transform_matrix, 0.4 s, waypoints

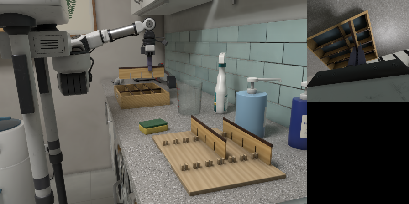R 612 319 1100, -1 0 -100, -15 -99 0, 3. Base. Camera 290 -968 1248, 24 94 -24, 97 -26 -3
matrix: 0.989 -0.150 -0.015 0.612 -0.150 -0.989 0.000 0.319 -0.015 0.002 -1.000 1.100; gripper: 0.003
base: 0.000 0.000 0.000

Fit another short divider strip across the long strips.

matrix: 1.000 -0.020 -0.007 0.616 -0.020 -1.000 -0.001 0.453 -0.007 0.001 -1.000 1.044; gripper: 0.000
